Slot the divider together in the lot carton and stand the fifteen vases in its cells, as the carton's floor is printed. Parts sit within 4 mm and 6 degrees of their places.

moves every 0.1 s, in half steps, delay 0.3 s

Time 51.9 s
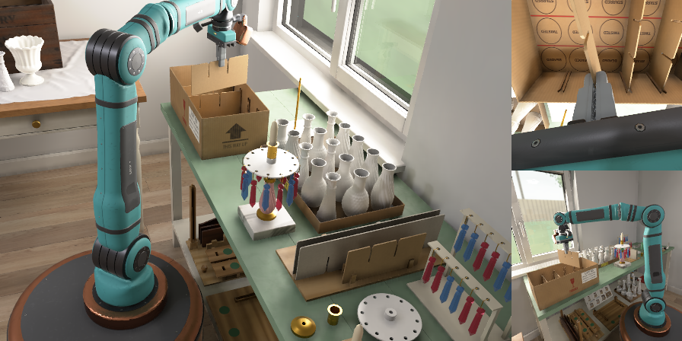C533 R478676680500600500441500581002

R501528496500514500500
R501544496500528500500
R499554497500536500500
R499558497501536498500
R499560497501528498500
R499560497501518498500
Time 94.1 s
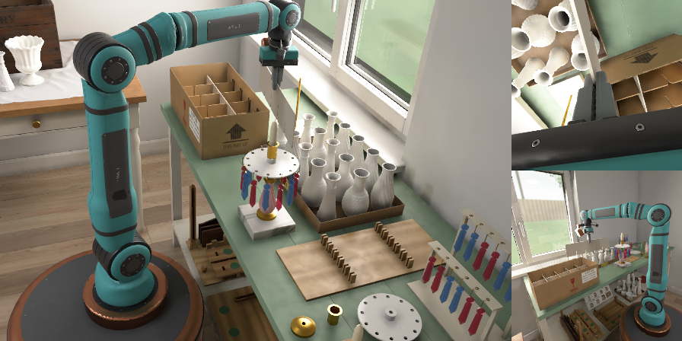C533 R520671633500600499402500478002

R379500629
R376500624
R370500620
R366500613
R362500604
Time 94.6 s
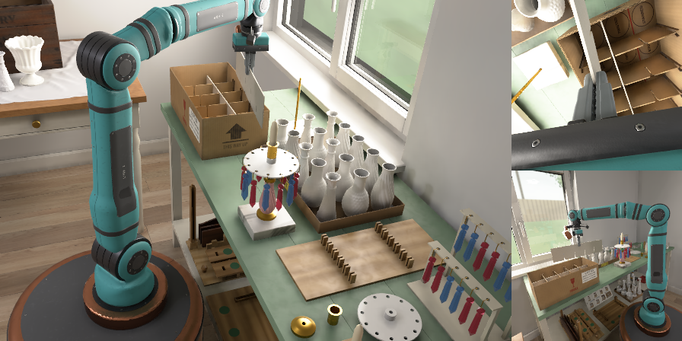C533 R498671659501600500402500478002

R363502596
R375506581
R395514565
R427522541
R456526523
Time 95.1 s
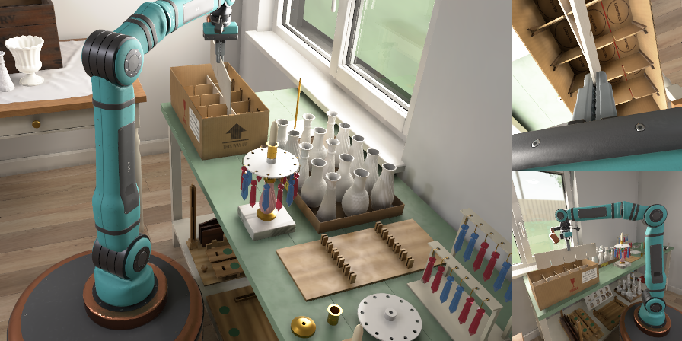C533 R472672680501600500402501478002

R479522510
hold
hold
hold
hold
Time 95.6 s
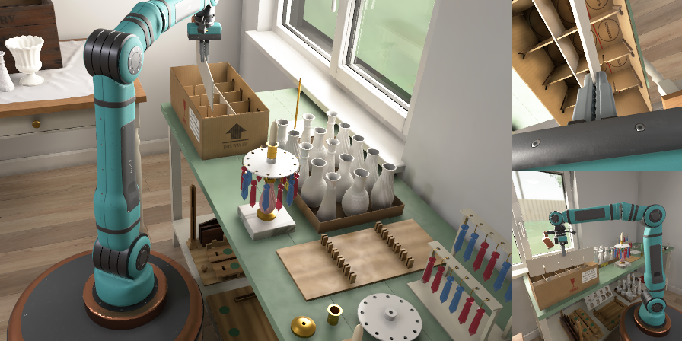C533 R463676685500600500402500478002

hold
hold
R501498496
R501498494
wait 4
R499512496500496500500
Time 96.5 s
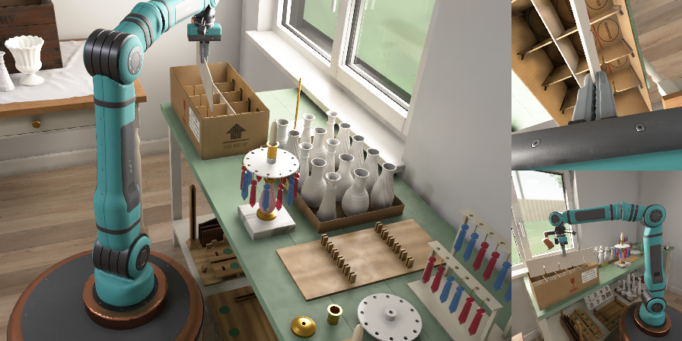C533 R463676685500600500402500478002

R501528496500492500500
R501544496500484500500
R501552496500480500500
R499556496500478500500
R499558498500480500500
R499560497
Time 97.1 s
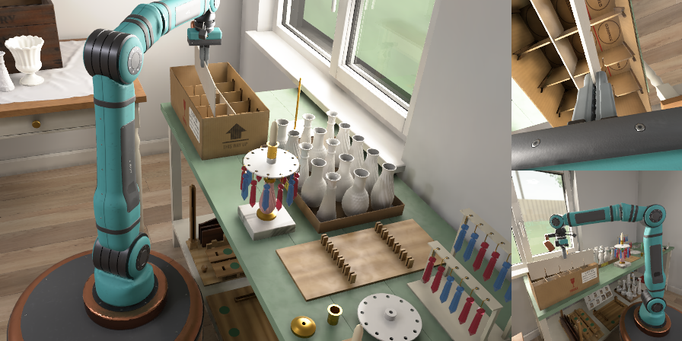C533 R463682685500600500404500472002

R499560497
R499564497
R499566497
R499570497
R501570498
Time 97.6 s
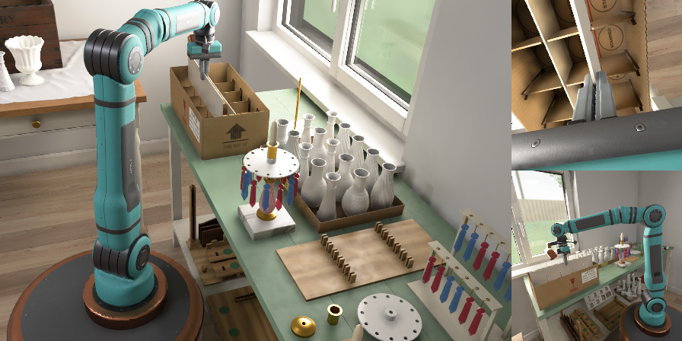C533 R463695685500600500407500464002

R499572497
R499570497
R500566496
R501556498
R501544496
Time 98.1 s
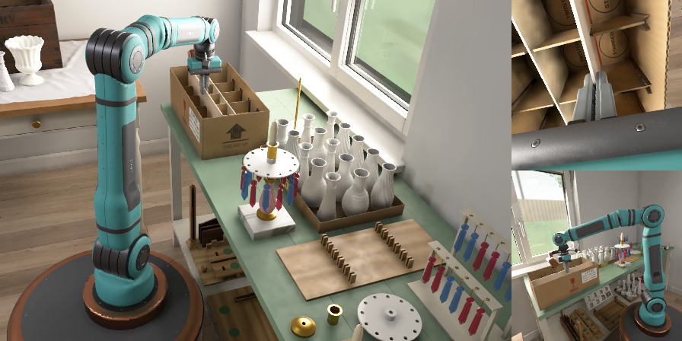C533 R463709685500600500407500464002

R499530497
R499518497
hold
hold
hold
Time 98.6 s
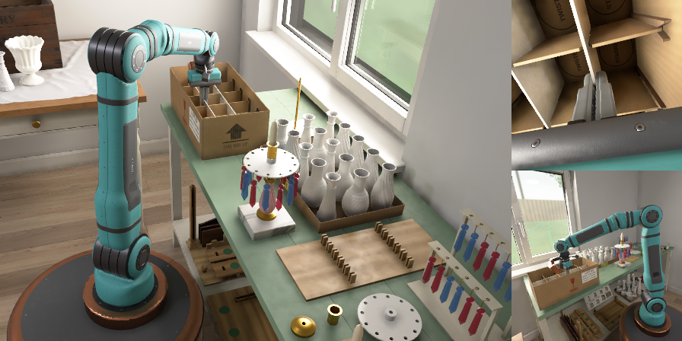C533 R463718685500600500407500464002

R499498497
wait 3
R501498498500500500514
hold
hold
R499496497
hold
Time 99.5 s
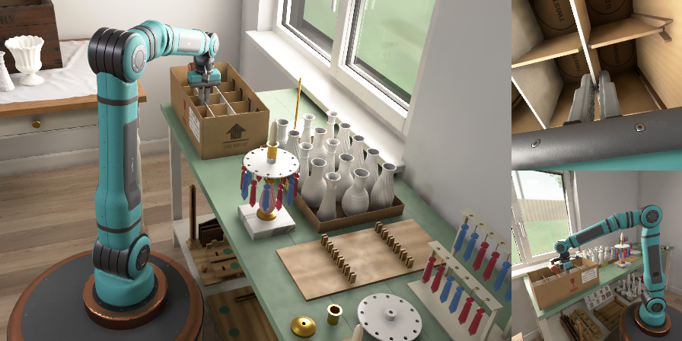C533 R463718685500600500407500464016

R499482497
R499464497
R501426498
R501392496501504498500
R523372479500524500500
R551372457500550500500
R588398434500570500500
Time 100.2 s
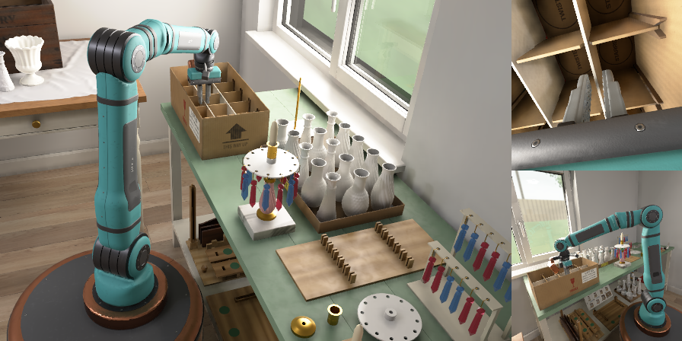C533 R463712685500600500407500464016

R614432413500580500500
R631462403500582500500
R637482396500584500540
R641492395500584498540
R642496393500584498540
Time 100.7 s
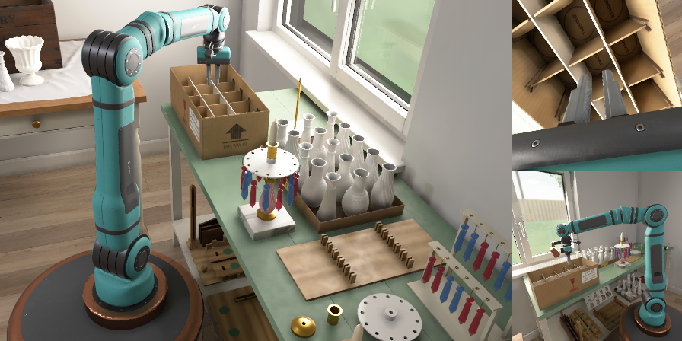C533 R476692675500600500400500500016

R642498393499584498500
R644500393499584498500
R640500394499584498500
R637500396499580498500
R623506407499572499500
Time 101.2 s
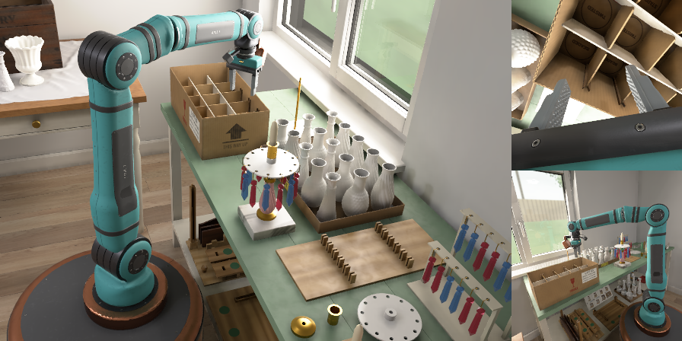C533 R504691655499600501416499554068

R605512419497562497500
R576522441497548498500
R548526463498534499500
R523524480498520499500
hold
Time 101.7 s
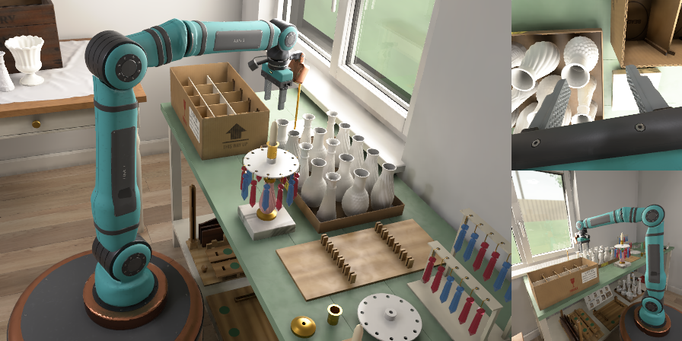C533 R528692637499600501452499588068

hold
hold
hold
hold
hold
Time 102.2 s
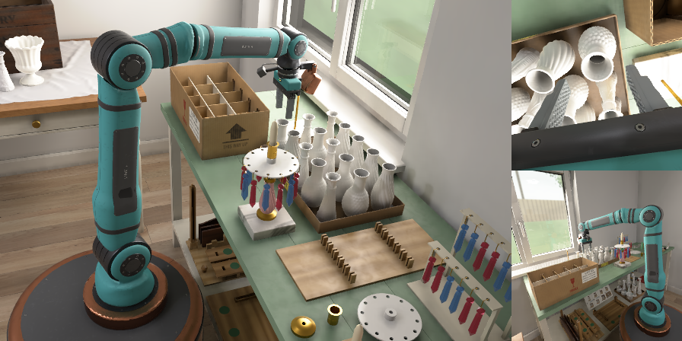C533 R533695634500600500463500593068

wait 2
R498512499
R497528501
R497548501
R498560499
R498556499
R498544499
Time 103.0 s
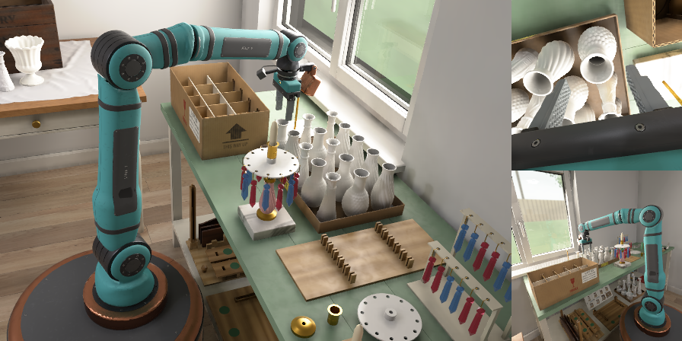C533 R533699634500600500463500593068

R498526499
hold
hold
hold
R499498497500500500460
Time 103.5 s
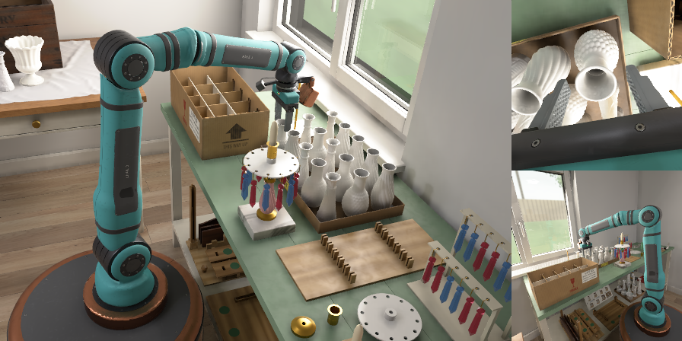C533 R533707634500600500463500593068

R499498497500500500460
R499498497500500500460
R498498499501500498460
R498498499501500498490
R498498499500500500490
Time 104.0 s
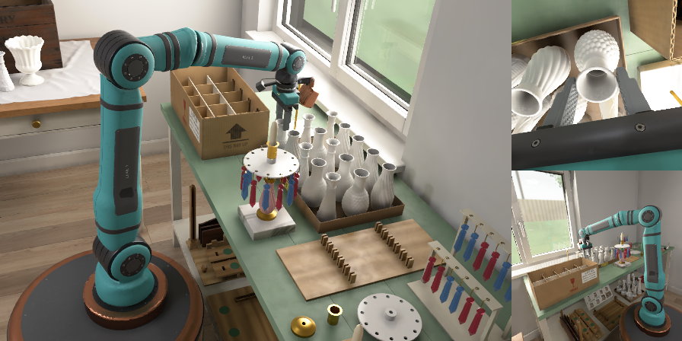C533 R533708634500600500463500593046

R500498500500500500490
hold
hold
hold
hold
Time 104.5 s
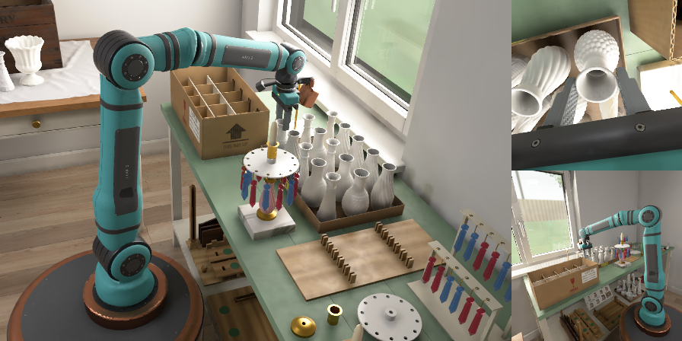C533 R533708634500600500463500593046

hold
R498482499
R498462499
R499426497
R499396497
R499364497
R498342499
R497328503
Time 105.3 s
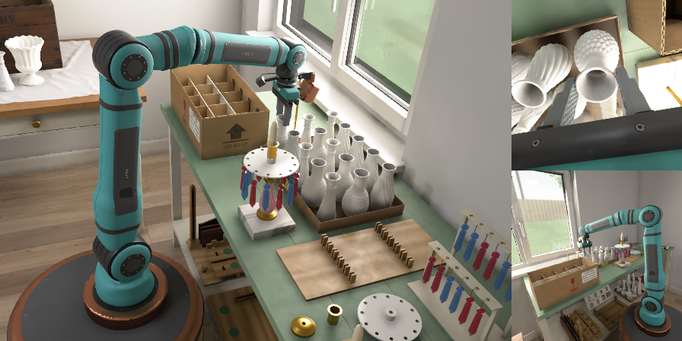C533 R533699634500600500463500593046

R491330512
R471362546
R449400585
R430444623
R420472640
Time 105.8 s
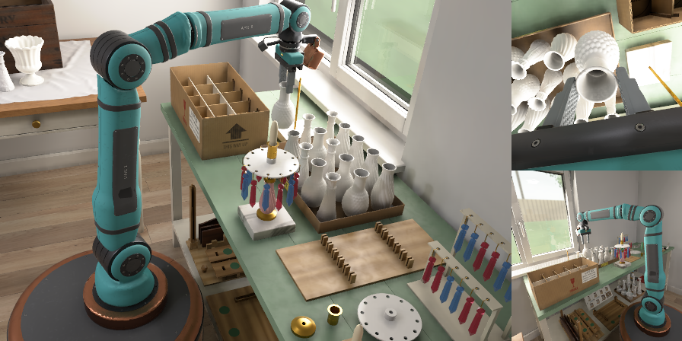C533 R532669636500600500463500593046

R415490649
R412496650
R411498652
R412498650
R414500651
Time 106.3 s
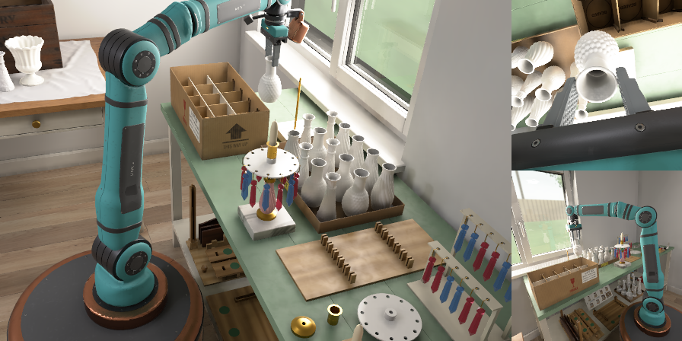C533 R517662662500600499463501593046

R414500651
R413498653
R411498652
R412498650
R414498651
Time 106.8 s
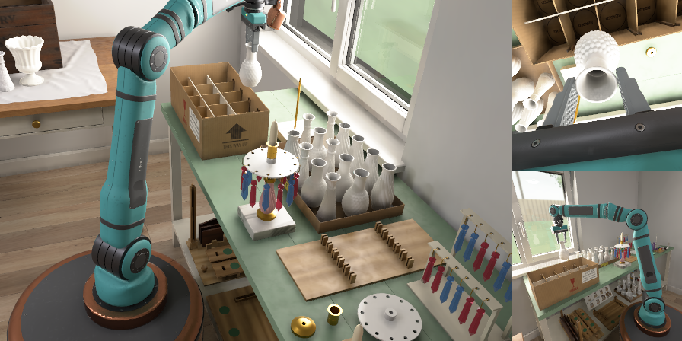C533 R501662692500600499463501593046

R415498647
R419500642
R426504626
R439508605
R455514575
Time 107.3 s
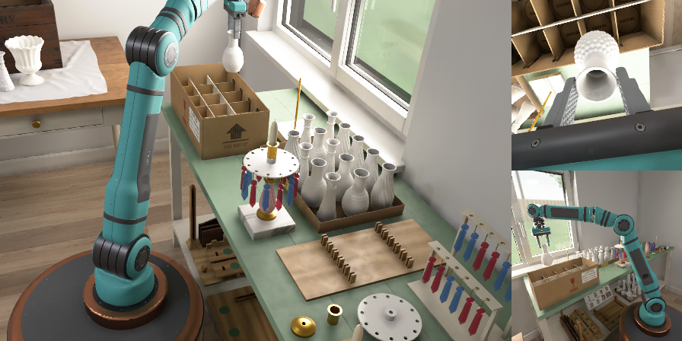C533 R484662722500600500463501593046

R473518545
R486514520
hold
hold
R498496499
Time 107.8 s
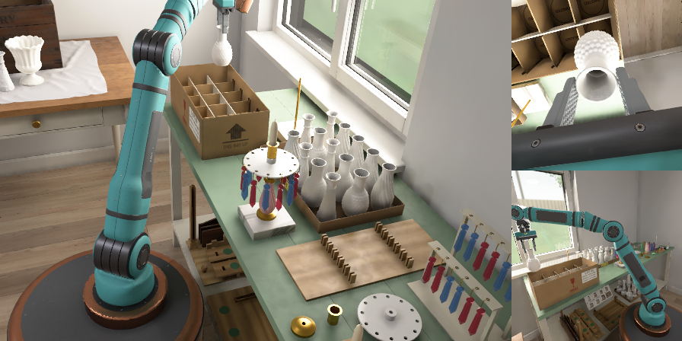C533 R475665737500600500463500593046

hold
hold
R501512498
R501532498
R501564498
R499590497
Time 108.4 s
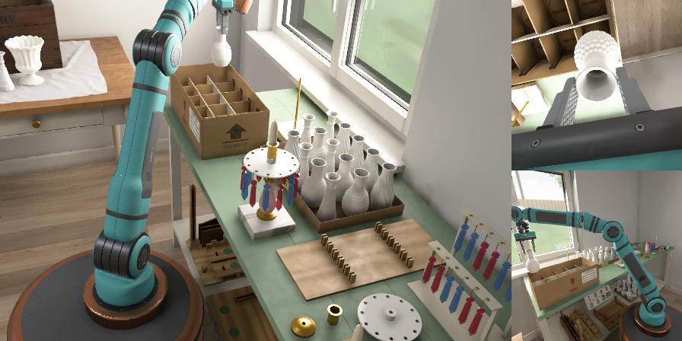C533 R475666738500600500463500593046

R499614497
R500628496
R500632496
R500626496
R499604497
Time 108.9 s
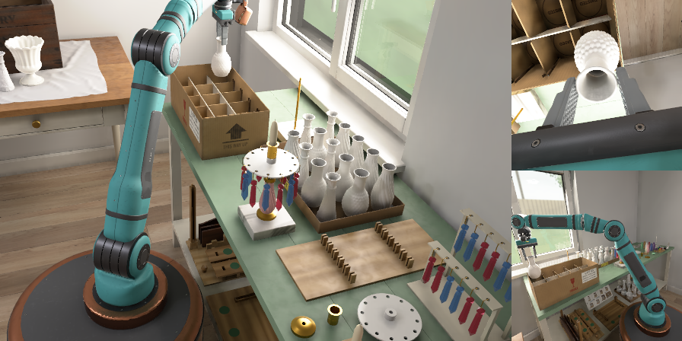C533 R475681738500600500463500593046

R499582497
R499554497
R500534496
R500516496
hold
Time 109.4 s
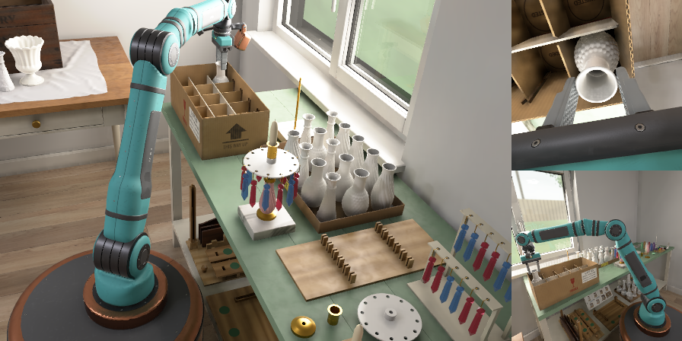C533 R475704738500600500463500593046

hold
hold
R499500497500500500511
hold
hold
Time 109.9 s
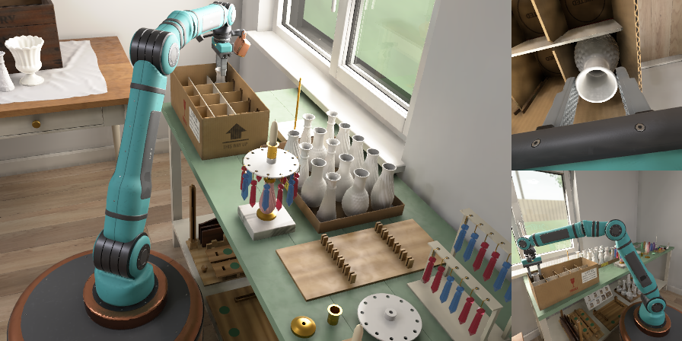C533 R475707738500600500463500593046

hold
R499486497
R501470498
R505442493
R510410485
R527394464
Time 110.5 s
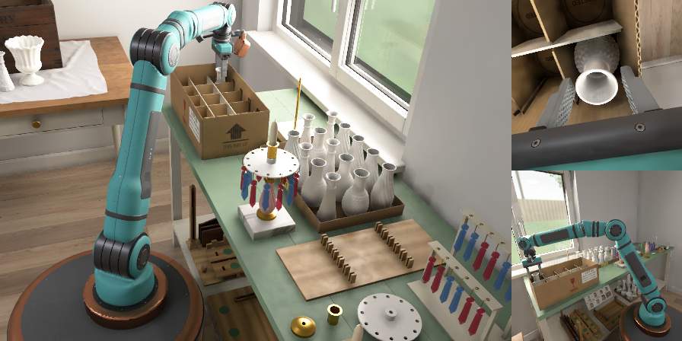C533 R475707738500600500463500593057

R552392435
R576412406
R593438386
R601462377
R605480372
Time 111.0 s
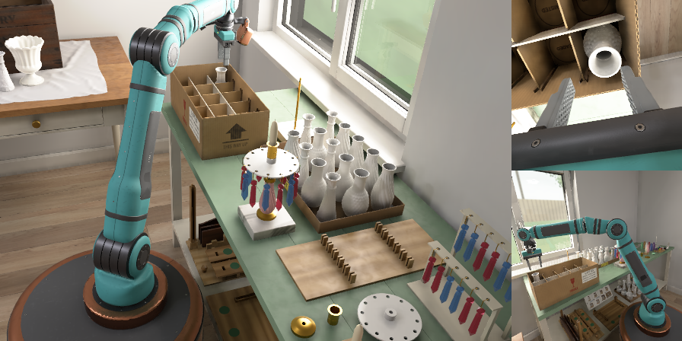C533 R480691732500600500463500593057

R608490371500500500509
R608494369
R608496371
R608496371
R608498371
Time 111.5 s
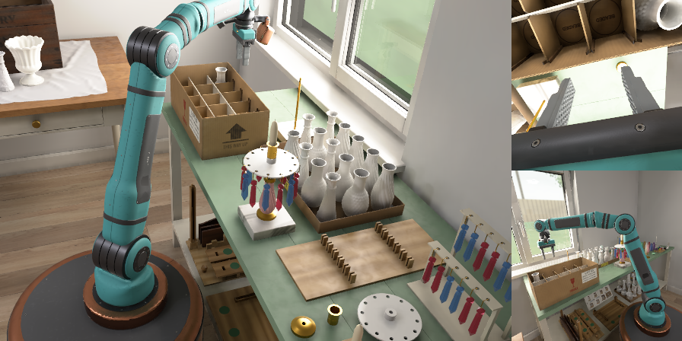C533 R500685708499600500463500593066

R608496369
R606498368
R606498368
R606498368
R608498369
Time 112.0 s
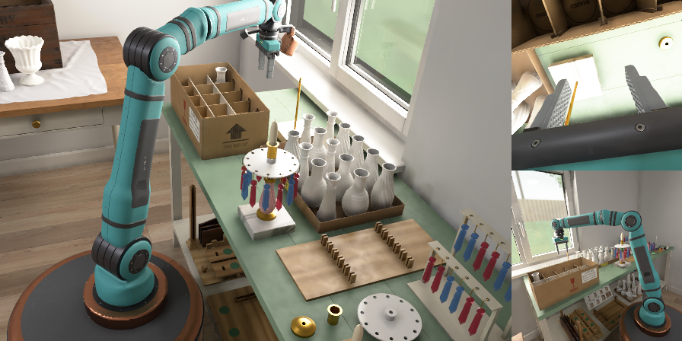C533 R522685683499600501463499593066

R608502371
R603512375
R591526390
R572542412
R548550439
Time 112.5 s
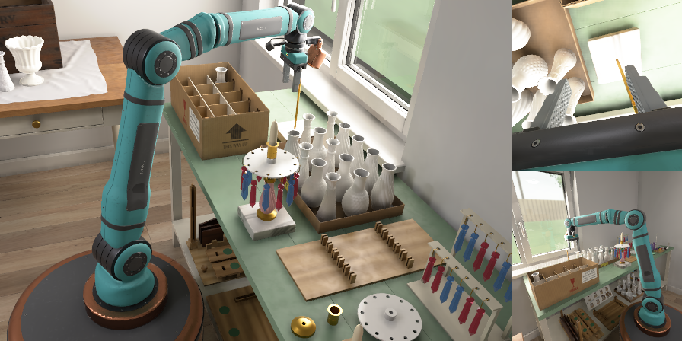C533 R543685658499600501463499593066

R527548465
R511536483
hold
R499508497
hold
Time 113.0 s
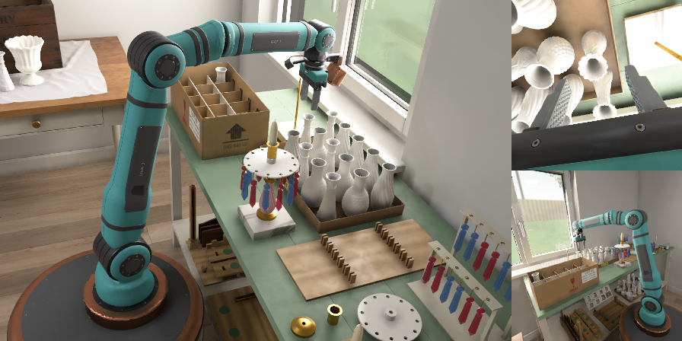C533 R555693644499600500463499593066

hold
R500512500
R500528500
R500548500
R500560500
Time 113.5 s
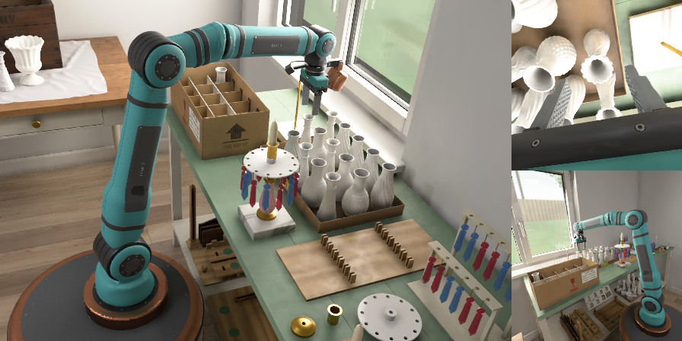C533 R555696643500600500463500593066

R500556500
R498544499
R498526499
hold
hold
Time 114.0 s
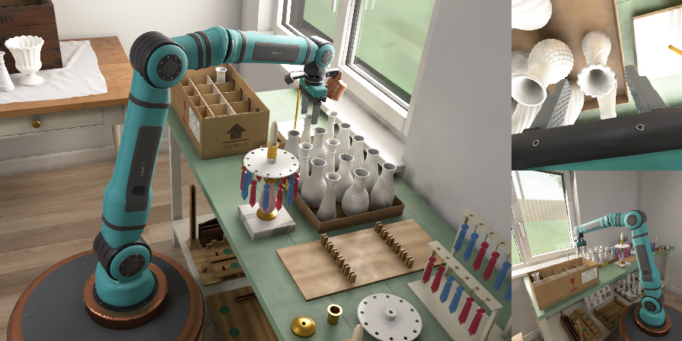C533 R555706644500600500463500593066

hold
R498498499501502498460
R498498499500502500460
R498498499500500500460
R499498497500500500460
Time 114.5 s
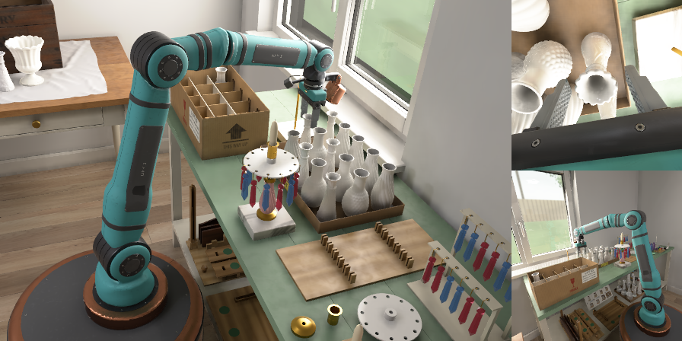C533 R555708644500600500463500593062

R499498497500500500490
R499498497500500500490
R498498499500500500490
hold
hold
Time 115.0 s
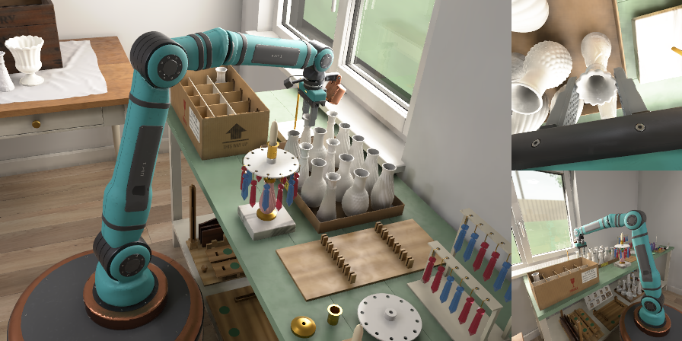C533 R555708644500600501464499593042

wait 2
R499482497
R499462497
R498430499
R495400502
R486370509
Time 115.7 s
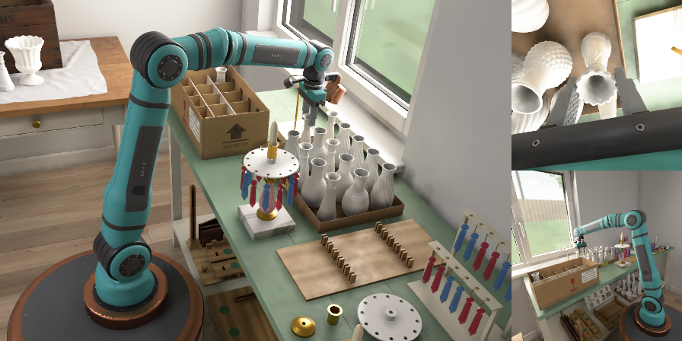C533 R555706644500600500464500593042

R469352518
R446350533
R425358548
R404380563
R387404574
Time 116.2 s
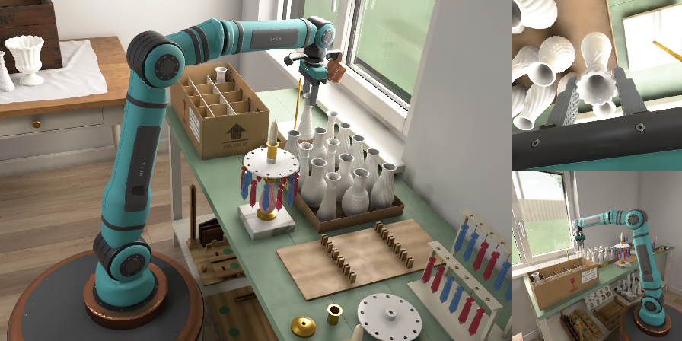C533 R552683646500600500463500593042

R375428584500500500500
R366448589
R360464593
R358480595
R358490595
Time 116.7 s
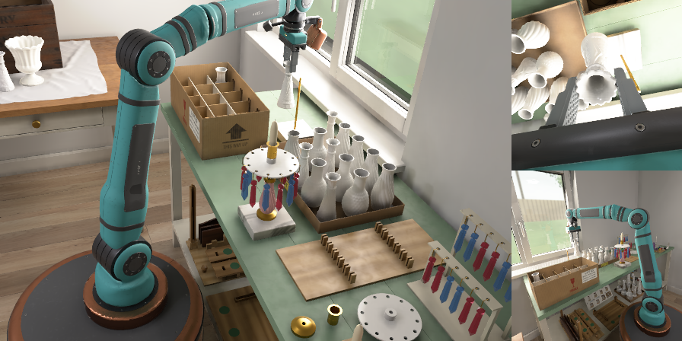C533 R531664661500600500464500593042

R358496595
R358498595
R358498595
R358498595
R358498595
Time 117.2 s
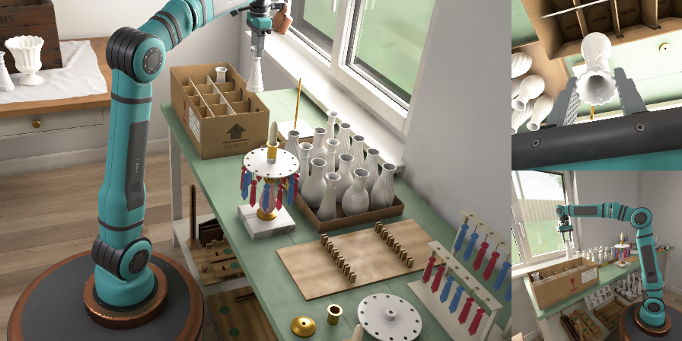C533 R503662680501600500464500593042

R358500595
R357500596
R357498596
R358498595
R360498593
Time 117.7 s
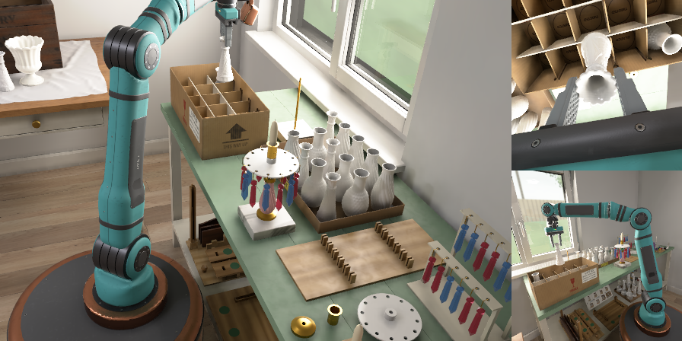C533 R475662699501600500464500593042

R364500589
R381504580
R399510566
R429516545
R455518527
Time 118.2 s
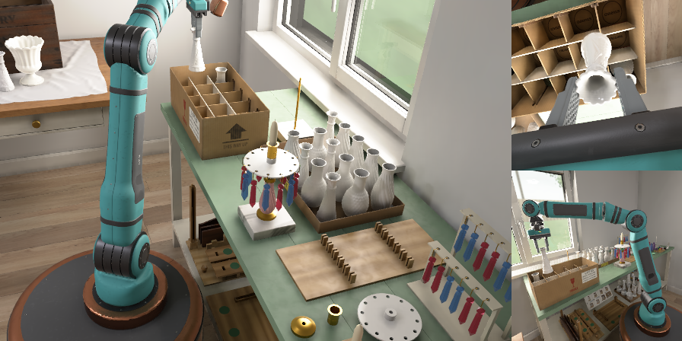C533 R449662717501600500464500593042

R478514513
hold
hold
R499498497
hold
